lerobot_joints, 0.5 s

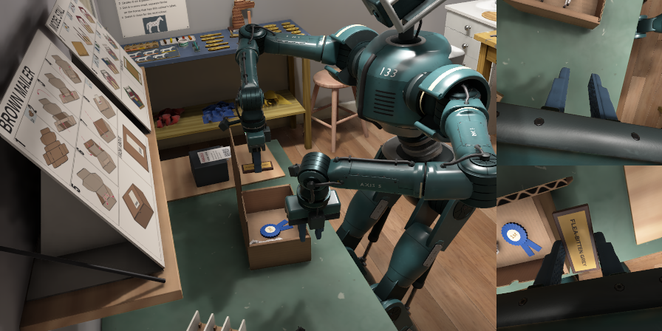R joints 103 35 -109 108 96 -76 85, 428 -124 137, 0 0 -100, -26 -96 0, 39. L joints 91 60 -92 100 103 -82 -64, 453 257 160, -6 -24 -97, -97 24 0, 26. Torso joints 371. Base. Camera 850 1035 884, -28 -81 -52, -93 37 -9
{"right_j1.pos": 102.7, "right_j2.pos": 34.8, "right_j3.pos": -109.4, "right_j4.pos": 107.5, "right_j5.pos": 96.4, "right_j6.pos": -75.6, "right_j7.pos": 85.5, "right_grip.pos": 36, "left_j1.pos": 90.8, "left_j2.pos": 59.8, "left_j3.pos": -91.8, "left_j4.pos": 100.2, "left_j5.pos": 103.2, "left_j6.pos": -82.2, "left_j7.pos": -64.5, "left_grip.pos": 24, "t1.pos": 370.7, "forward.pos": 0.0, "left.pos": 0.0, "turn_left.pos": 0.0}

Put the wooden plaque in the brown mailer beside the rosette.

{"right_j1.pos": 97.2, "right_j2.pos": 17.6, "right_j3.pos": -107.0, "right_j4.pos": 90.3, "right_j5.pos": 96.5, "right_j6.pos": -75.2, "right_j7.pos": 84.8, "right_grip.pos": 34, "left_j1.pos": 90.9, "left_j2.pos": 59.8, "left_j3.pos": -91.7, "left_j4.pos": 100.4, "left_j5.pos": 103.3, "left_j6.pos": -82.3, "left_j7.pos": -64.3, "left_grip.pos": 24, "t1.pos": 369.8, "forward.pos": 0.0, "left.pos": 0.0, "turn_left.pos": 0.0}
